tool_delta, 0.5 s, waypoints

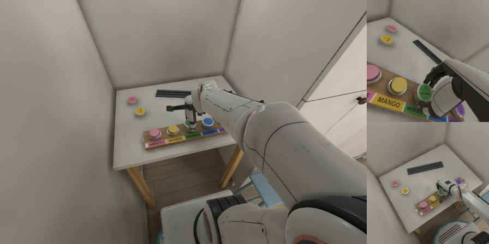R 37 552 494, 0 100 -1, -7 1 100, 52, tips 22 29 177, 34 103 178, 9 101 178, -15 61 80, -31 59 73. Camera 622, 0 74 67, 100 0 0

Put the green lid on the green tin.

R500500513500500500501t500499500i500501500m500501500r500500500l501500500
